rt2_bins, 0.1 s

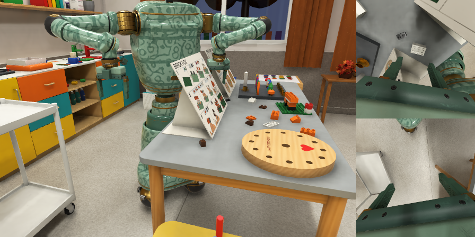R 334 -388 851, -1 0 -100, 68 74 0, 110. L 301 174 844, -19 9 -98, -41 -91 -1, 63. Base. Camera 1338 -593 1110, -83 43 -35, 46 89 -1

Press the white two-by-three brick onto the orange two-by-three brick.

0 128 128 128 128 128 128 0 127 128 115 128 128 128 108 128 128 128
